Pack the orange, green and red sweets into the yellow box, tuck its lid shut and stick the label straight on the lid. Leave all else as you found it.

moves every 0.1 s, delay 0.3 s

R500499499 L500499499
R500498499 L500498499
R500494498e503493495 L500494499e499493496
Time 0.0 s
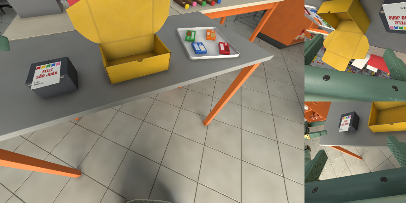C553 R510495295430555545569535564110e598515288 L431525303544561566410525536110e366548248

R500489498501500500500e506487491 L500489498e498487492
R500484496e506482489 L500484497501500500500e498481490
R500481497e505480488 L500480498e498477489
R500477499e504476487 L500476499e498471488
R500472498e504472486 L500472498e497465486
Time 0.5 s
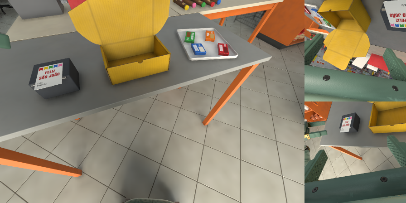C553 R510494296430555546568534564110e599515288 L431524304544561566410525536110e366547248

R501474498e503474487 L500474498e497467487
R501477500e503478489 L500477500e498471489
R500479500e502479490 L500479500e499473490
R500478499e502479490 L500478499e499472489
R500478499501500500500e502478489 L500478498e499471489
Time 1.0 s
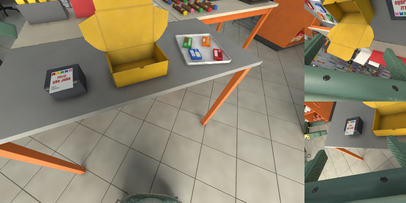C553 R511493302430555546569534564110e601514288 L432523310544561566410525536110e365543248

R500478500e502477489 L500477499e499470488
R500478500e502477489 L500477500e498468488
R500478499e501478491 L501478500e498469488
R501478499e500478491 L501478500e498467487
R501477500e500477491 L500476500e498464485
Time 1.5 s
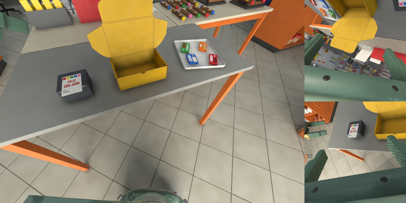C553 R511494308430554546568534565110e603515289 L432524316544561566410525537110e364540248

R500476500e500476491 L500476499e498459482
R500478500e500477491 L501478499e498457481
R500478500e500476491 L501478500e499449475
R500479500e500478492 L499478500e500453479
R501477499e500477492 L499477500e501456483
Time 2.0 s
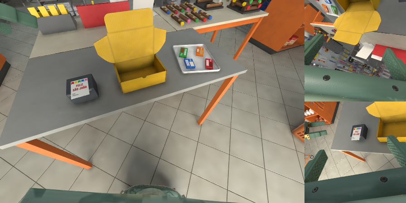C553 R511494314430554546568534564110e603515290 L433524322544561567410525536110e364533246

R500478500e500477492 L499478500e502460487
R500479500e500477492 L500478500e502461489
R501478501e500476493 L500477500e502463491
R501476501499500500500e500475493 L500476500e503462492
R500476501e500475493 L500476500e503463493
